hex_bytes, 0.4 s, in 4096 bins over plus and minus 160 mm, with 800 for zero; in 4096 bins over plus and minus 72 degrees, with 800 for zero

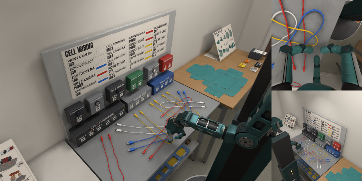R 231 927 734, 0 100 0, 51 0 -86, 23, tips 0 -20 137, 17 10 137, -17 10 137. Base. Camera 976, 1 61 79, 100 -1 0

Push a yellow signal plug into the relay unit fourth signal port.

805802833800800800D8C800800800800800800800800800800800800
